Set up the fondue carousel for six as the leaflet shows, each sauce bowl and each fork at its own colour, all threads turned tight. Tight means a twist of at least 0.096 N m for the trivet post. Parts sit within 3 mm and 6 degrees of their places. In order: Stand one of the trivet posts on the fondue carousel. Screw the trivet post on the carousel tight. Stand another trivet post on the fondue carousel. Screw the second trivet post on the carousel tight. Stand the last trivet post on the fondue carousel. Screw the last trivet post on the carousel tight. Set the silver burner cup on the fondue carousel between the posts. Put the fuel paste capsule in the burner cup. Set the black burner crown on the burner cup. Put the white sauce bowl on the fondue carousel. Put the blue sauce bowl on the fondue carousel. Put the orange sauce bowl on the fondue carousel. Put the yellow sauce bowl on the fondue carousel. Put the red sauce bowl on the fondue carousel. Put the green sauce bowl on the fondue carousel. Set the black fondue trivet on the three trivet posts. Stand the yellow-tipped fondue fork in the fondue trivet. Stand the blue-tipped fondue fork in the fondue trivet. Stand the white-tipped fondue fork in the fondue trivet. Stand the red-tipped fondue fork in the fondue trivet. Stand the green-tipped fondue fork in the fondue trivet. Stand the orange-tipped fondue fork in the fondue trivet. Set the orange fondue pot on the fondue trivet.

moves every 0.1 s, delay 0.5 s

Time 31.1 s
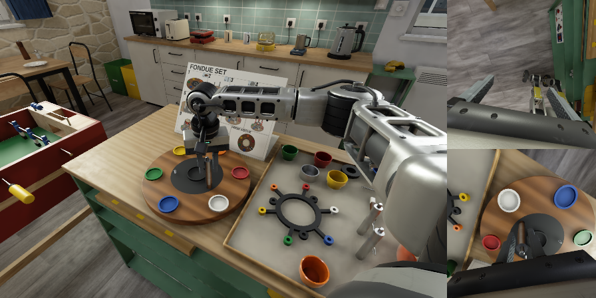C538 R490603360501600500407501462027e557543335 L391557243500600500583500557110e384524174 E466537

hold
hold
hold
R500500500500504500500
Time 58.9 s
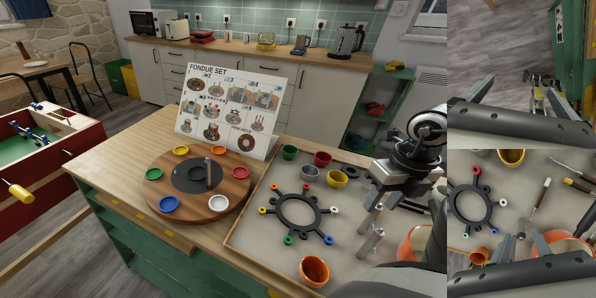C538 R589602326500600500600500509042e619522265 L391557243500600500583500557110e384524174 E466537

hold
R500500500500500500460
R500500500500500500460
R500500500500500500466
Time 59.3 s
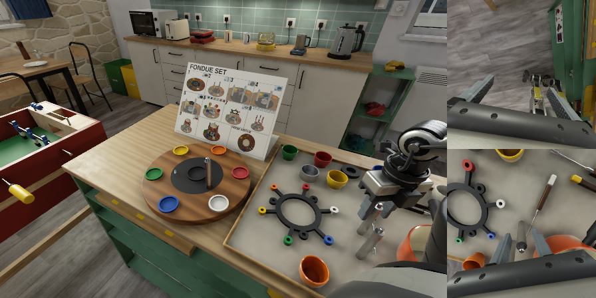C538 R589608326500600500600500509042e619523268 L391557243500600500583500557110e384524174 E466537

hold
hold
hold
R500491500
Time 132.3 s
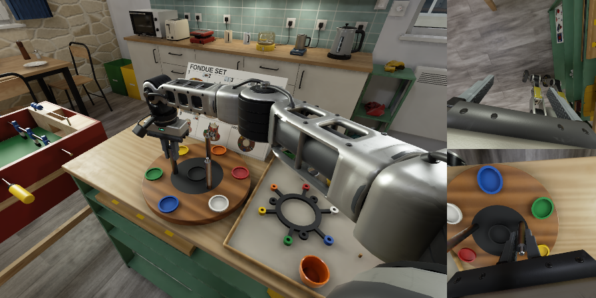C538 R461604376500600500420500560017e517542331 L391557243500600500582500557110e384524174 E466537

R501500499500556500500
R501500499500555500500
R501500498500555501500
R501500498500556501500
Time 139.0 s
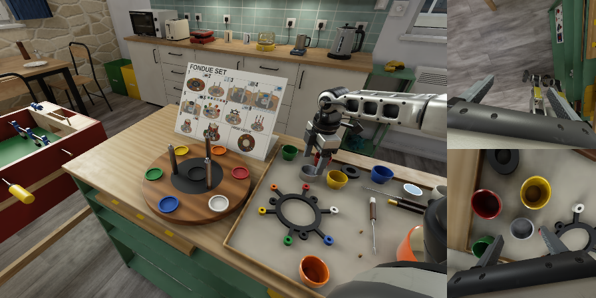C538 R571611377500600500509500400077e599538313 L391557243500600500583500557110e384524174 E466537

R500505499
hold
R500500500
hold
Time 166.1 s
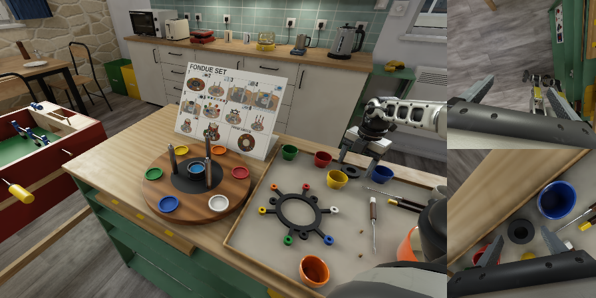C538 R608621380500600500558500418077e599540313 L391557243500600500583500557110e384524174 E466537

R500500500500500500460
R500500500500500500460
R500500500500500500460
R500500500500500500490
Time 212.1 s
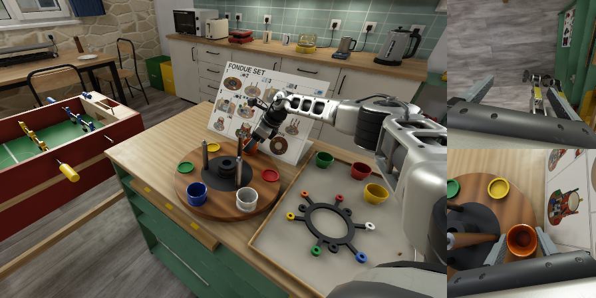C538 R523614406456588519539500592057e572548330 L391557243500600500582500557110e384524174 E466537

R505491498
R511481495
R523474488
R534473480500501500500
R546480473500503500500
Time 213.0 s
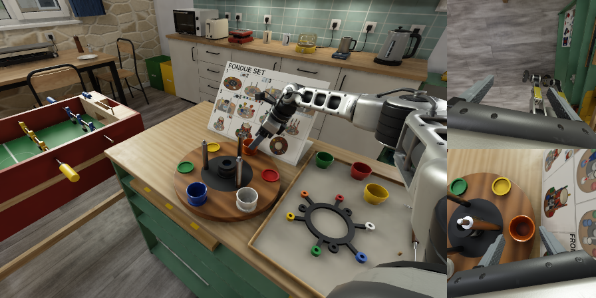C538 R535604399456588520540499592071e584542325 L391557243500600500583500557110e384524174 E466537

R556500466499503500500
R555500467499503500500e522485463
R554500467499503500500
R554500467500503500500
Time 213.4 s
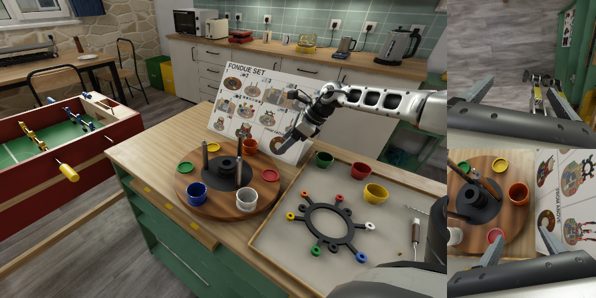C538 R558601385457587523545499589074e603535309 L391557243500600500582500557110e384524174 E466537

R555500467500503500503
R555502467499504500500
R554505468499504500500
R550510470500503500500e506504476
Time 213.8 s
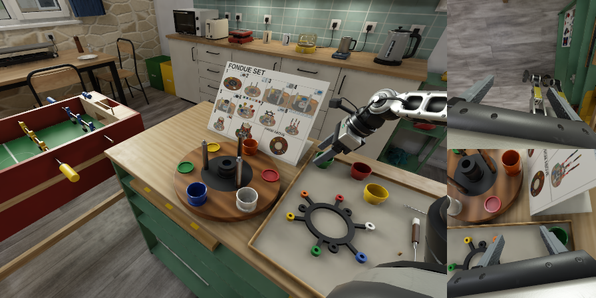C538 R582601371458588524550500587074e613528293 L391557243500600500583500557110e384524174 E466537

R542515475
R524518486
R506518496
R499511501
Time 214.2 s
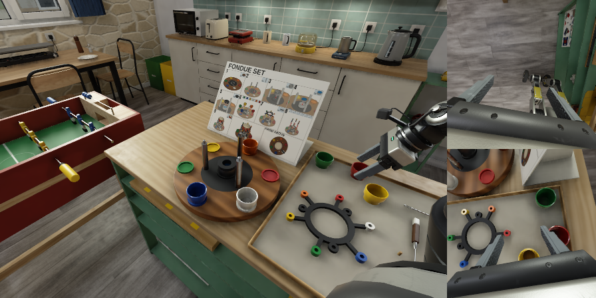C538 R605602357460588526554500584077e617524279 L391557243500600500583500557110e384524174 E466537

R500504501500501499500
hold
hold
hold
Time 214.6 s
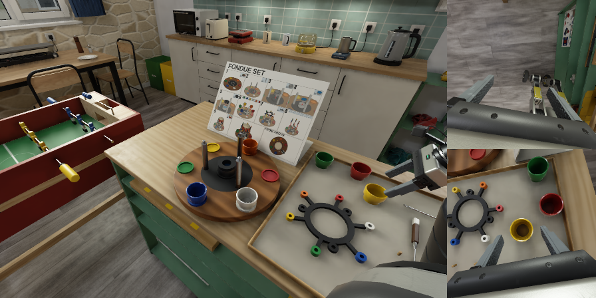C538 R614609351459587527555500584077e618527276 L391557243500600500582500557110e384524174 E466537

hold
hold
R496506501
R493513503
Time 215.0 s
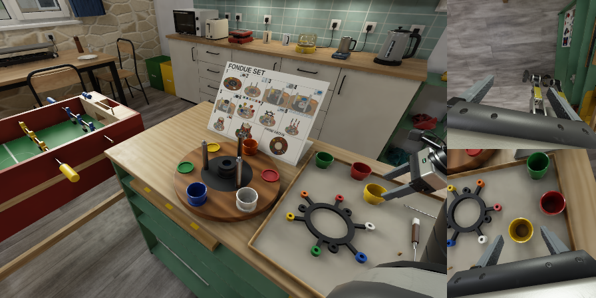C538 R614610352460588527555499583077e618527276 L391557243500600500582500557110e384524174 E466537

R491517505
R492517505
R494513504
R496509503
R498505502
hold
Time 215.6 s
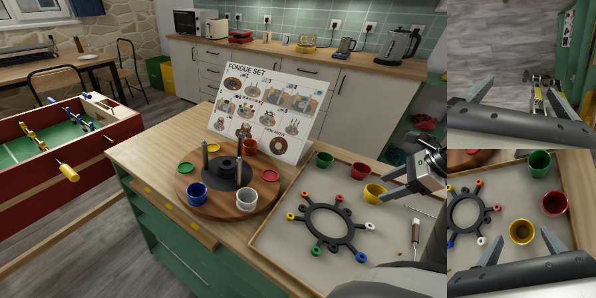C538 R612614352460588527556500583077e618529278 L391557243500600500583500557110e384524174 E466537

hold
R500500499499500500460
R500500499499500500460
R500500500500500500460
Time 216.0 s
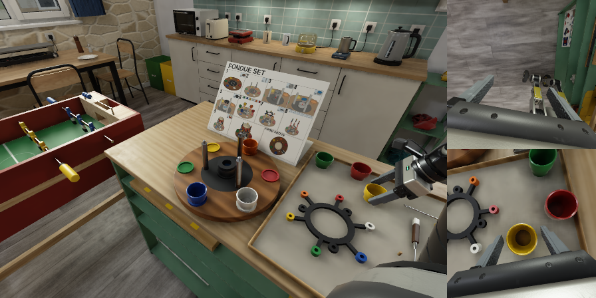C538 R610619354460588527556500583077e617530281 L391557243500600500583500557110e384524174 E466537

R500500500500500500490
R500500500500500500490
R500500500500500500490
hold
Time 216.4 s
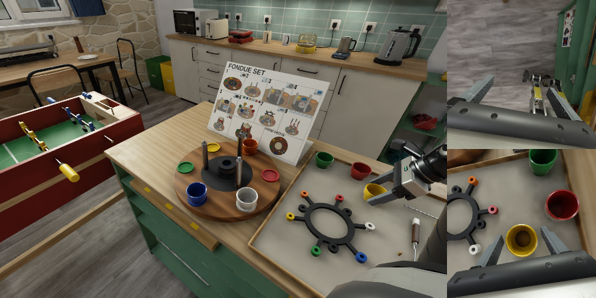C538 R609619354460588526556500583057e617530281 L391557243500600500583500557110e384524174 E466537

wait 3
R499490501
R496479502
R486470507
R474466514
R464466521e498491504
R458469527500501501500
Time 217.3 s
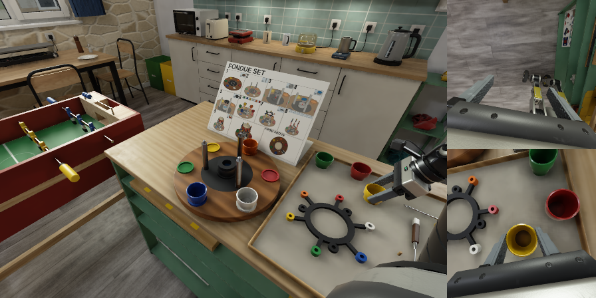C538 R609618354460588526556500583056e617530281 L391557243500600500583500557110e384524174 E466537

R454476532
R453483535500501500500
R452488537
R452491537501501500500
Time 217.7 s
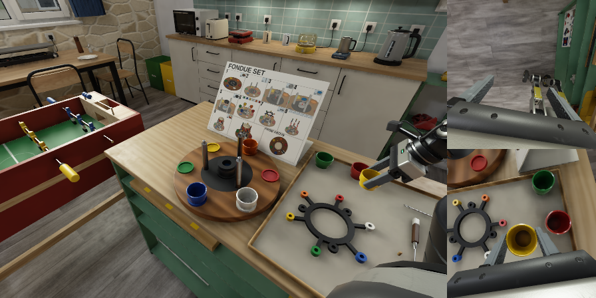C538 R597602361461588526556500583056e617524280 L391557243500600500582500557110e384524174 E466537

R451492536
R450491534500501500500
R449491532500501500500
R448491530
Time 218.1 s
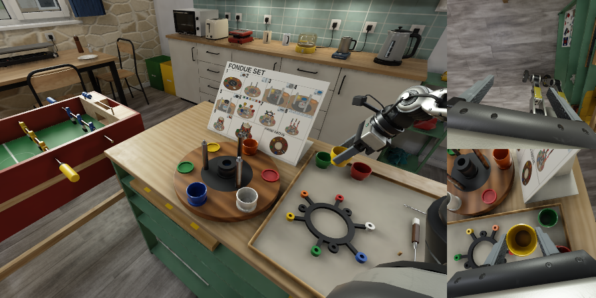C538 R576595376461588527557500582056e613525292 L391557243500600500583500557110e384524174 E466537

R446491528501501500500
R445490526501502500500e467512532
R444490522e465507529
R443490520
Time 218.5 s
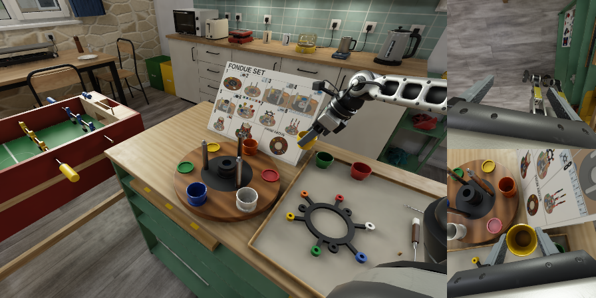C538 R557592389461588527558500582056e604533308 L391557243500600500583500557110e384524174 E466537

R442491517500501500500
R441491514
R441496511
R443504509501501500500
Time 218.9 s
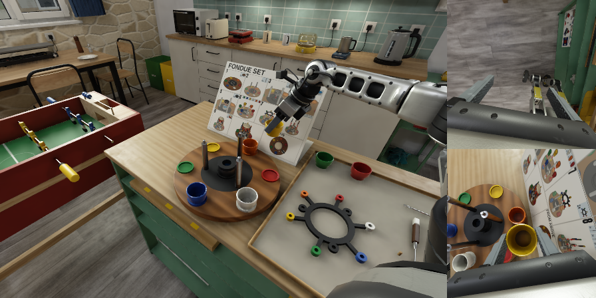C538 R530587401462588528559500581056e590539322 L391557243500600500582500557110e384524174 E466537

R451522509
R461538509
R473547507500501500500
R483546506
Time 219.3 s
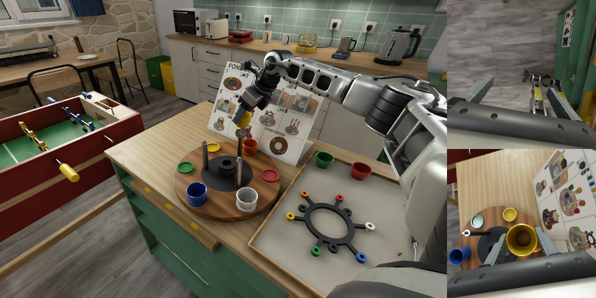C538 R505585407462588528560500580056e570541332 L391557243500600500582500557110e384524174 E466537

R493536504
R498524501
R500512500
hold
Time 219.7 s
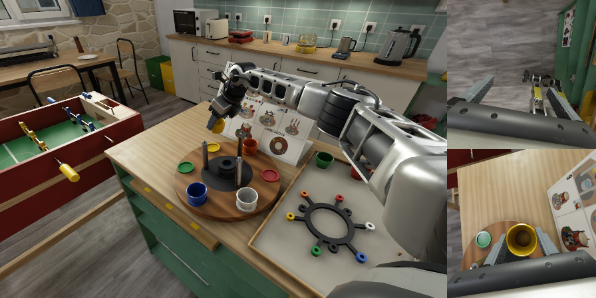C538 R489601411462588529561500579056e552546335 L391557243500600500583500557110e384524174 E466537

hold
hold
hold
hold
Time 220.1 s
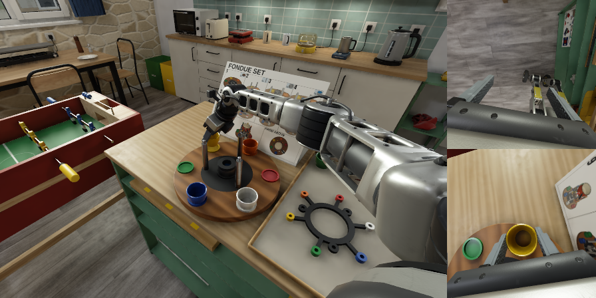C538 R488610411462588529561500579056e547551335 L391557243500600500583500557110e384524174 E466537

hold
R500501500
R500502500
R500504499
R500505500
R500506500
R500506500
R500506500
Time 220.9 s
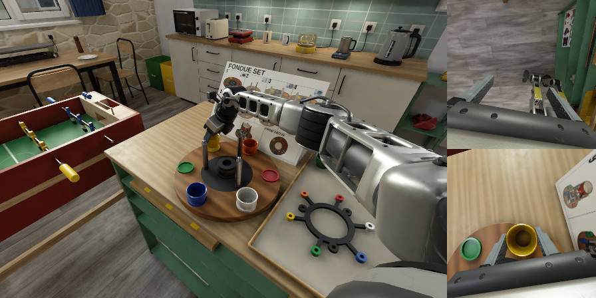C538 R488611411462588529561500579056e547551335 L391557243500600500582500557110e384524174 E466537

R500505500
R500504500
hold
hold
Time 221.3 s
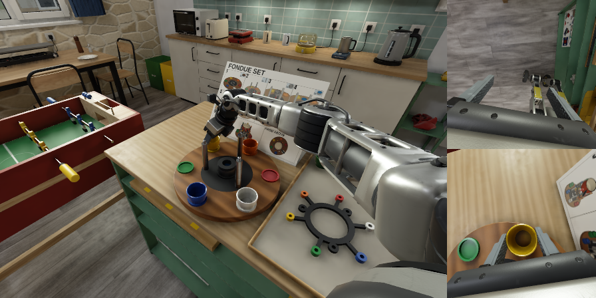C538 R488613411462588529561500579056e546552335 L391557243500600500582500557110e384524174 E466537

hold
hold
hold
R500501500500500500515
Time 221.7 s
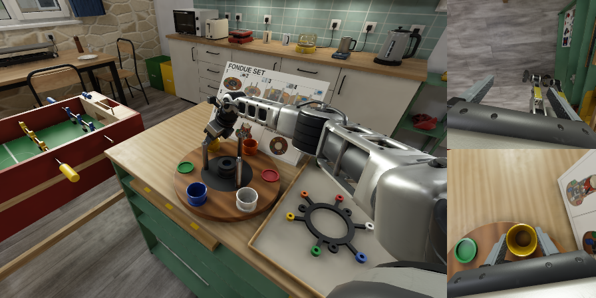C538 R488614411462588529561500579056e545553334 L391558243500600500583500557110e384524174 E466537

hold
R500501500
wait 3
R504491497
R509481494
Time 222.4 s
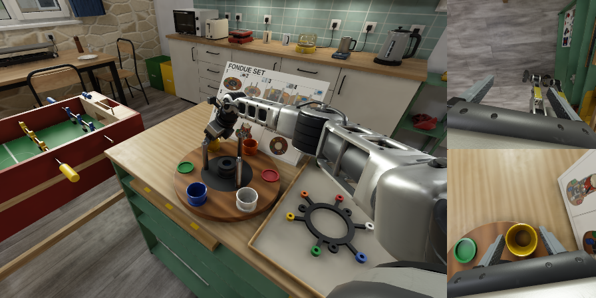C538 R488615411462588529561500579071e545553334 L391557243500600500582500557110e384524174 E466537

R519470492499500499500
R528463490498500497500
R535458489497499496500
R539457489496499495500
R543457489496499495500
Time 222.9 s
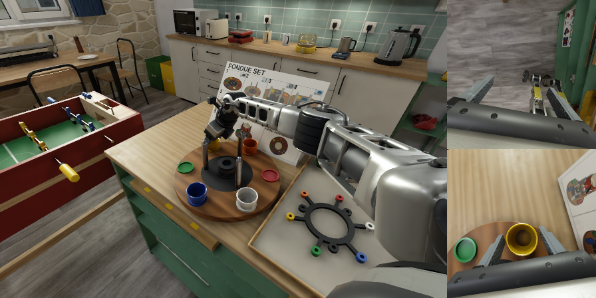C538 R490611410462588530561500579071e550552335 L391557243500600500583500557110e384524174 E466537

R546460488496499495500
R550467487496499495500
R554475485495499495503
R558485484495499495500
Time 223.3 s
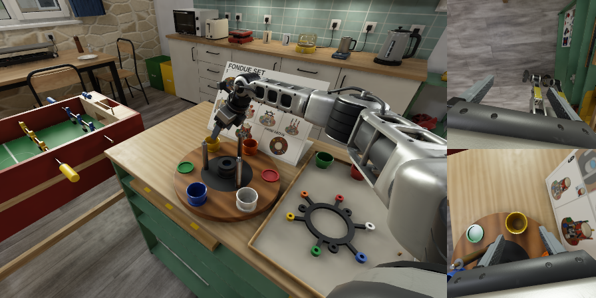C538 R502596406466590527561499579071e565543333 L391557243500600500583500557110e384524174 E466537

R560495484495498494500
R560506484495498494500
R559513485495499494500
R559517485496499495500
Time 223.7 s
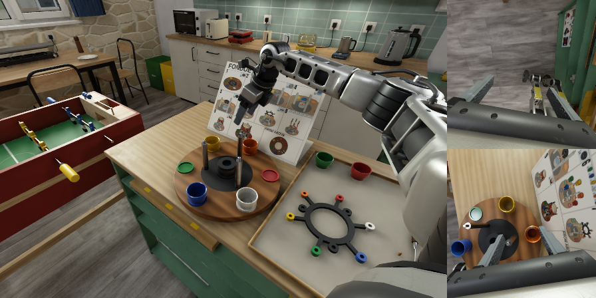C538 R522581401473594522560499580071e579537329 L391558243500600500582500557110e384524174 E466537

R558520485496499495500
R558520485496499495500
R558520485496499495500
R558520485496500494500
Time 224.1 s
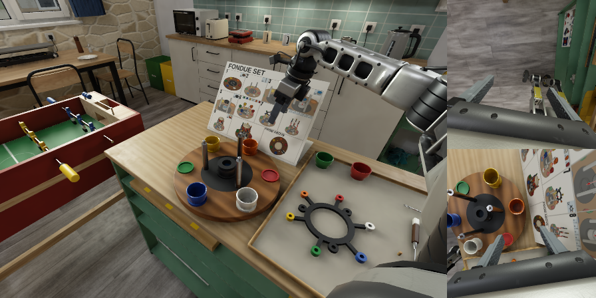C538 R548580394480597515558499581074e592535320 L391557243500600500583500557110e384524174 E466537

R557520485496500494503
R557522485496499494500
R556524486496499494500
R549525487497499495500
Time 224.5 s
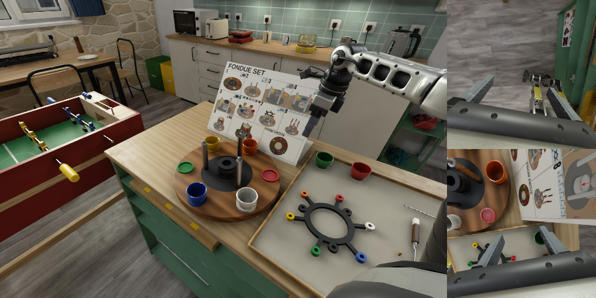C538 R577589387488599508557500582074e601534312 L391557243500600500583500557110e384524174 E466537

R541524489498500497500
R525522494499500498500
R510519498
R502512500
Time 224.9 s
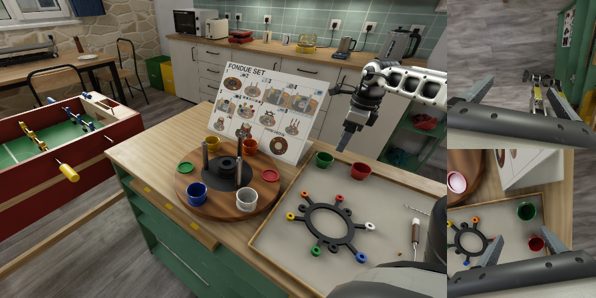C538 R598597381496600503556500583077e604533308 L391557243500600500583500557110e384524174 E466537

hold
hold
hold
hold
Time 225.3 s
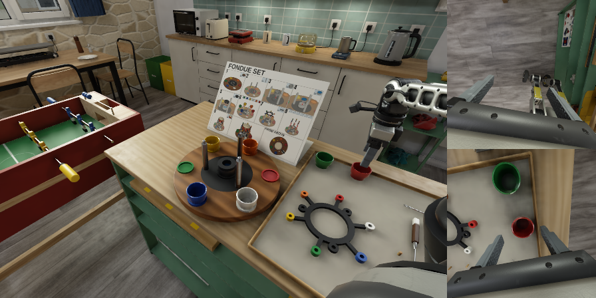C538 R613608377500600500556500583077e604534308 L391557243500600500582500557110e384524174 E466537

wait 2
R499507500
R499515500
R500519501
R501519500
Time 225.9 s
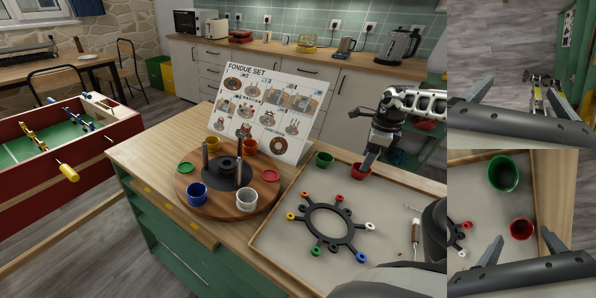C538 R613609377500600500556500583077e604535308 L391557243500600500582500557110e384524174 E466537

R500516500
R500511500
R500505500
hold
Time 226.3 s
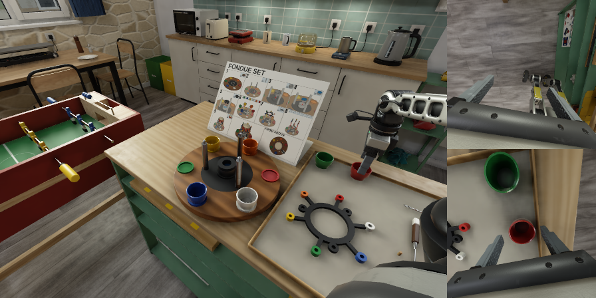C538 R613615377500600500556500583077e602536310 L391557243500600500583500557110e384524174 E466537

hold
R500500500500500500460
R500500500500500500460
R500500500500500500460
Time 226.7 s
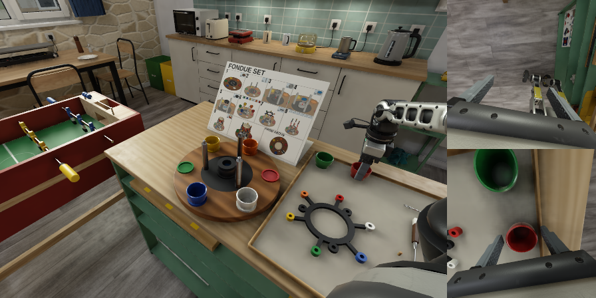C538 R613620377500600500556500583077e601538311 L391557243500600500583500557110e384524174 E466537

R500500500500500500490
R500500500500500500490
R500500500500500500490
hold
hold
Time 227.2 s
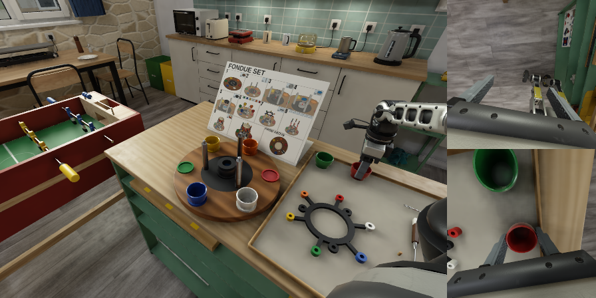C538 R613620377500600500556500583055e601538311 L391557243500600500582500557110e384524174 E466537

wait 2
R500490500
R496480500
R481474499
R462475497
R449480497500501500500
R442485496499502500500
R438489496499502501500
R437492496500502501500
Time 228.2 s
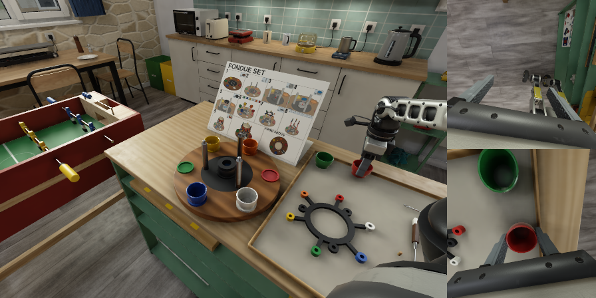C538 R611614377500600500556500583055e603535309 L391557243500600500582500557110e384524174 E466537

R438494496500502500500
R438495496500502500500
R438497496500502501500
R439500496500502501500
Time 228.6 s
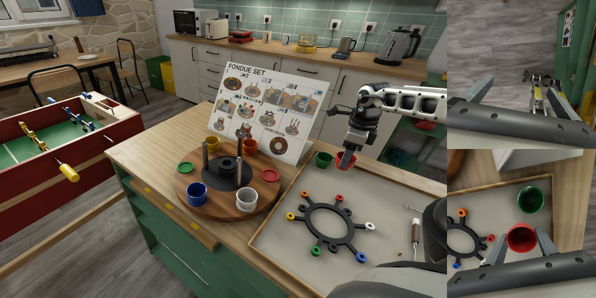C538 R589606376500600500557500582055e604534308 L391557243500600500582500557110e384524174 E466537

R444506496500502500500
R452512497e476511519
R470516498e484506512
R488517500
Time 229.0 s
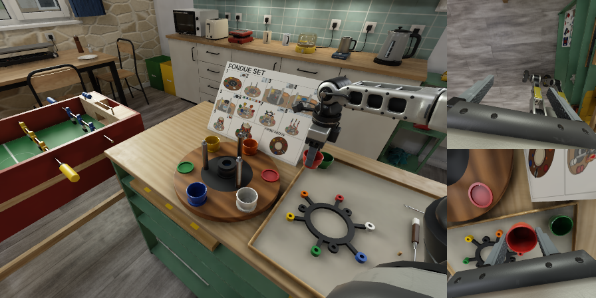C538 R558603374500600500560500580055e598538314 L391557243500600500583500557110e384524174 E466537

R498512500
hold
hold
hold
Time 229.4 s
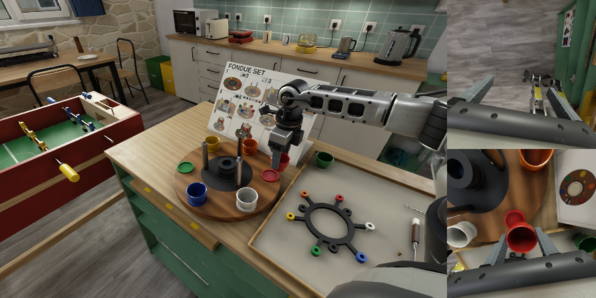C538 R539607372500600500561500579055e589542322 L391558243500600500582500557110e384524174 E466537

hold
hold
hold
R500500500
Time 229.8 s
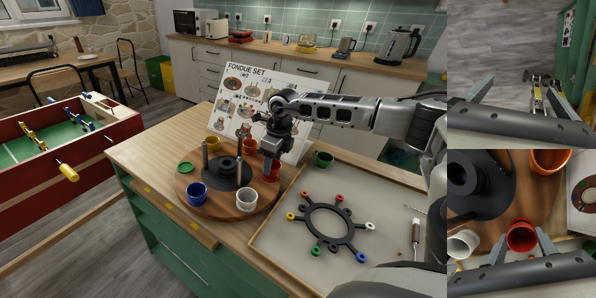C538 R538611372500600500561500579055e588543322 L391557243500600500582500557110e384524174 E466537

R499502500
R499504501
R500506500
R500506500
R500506500
R500505500
R500505500
hold
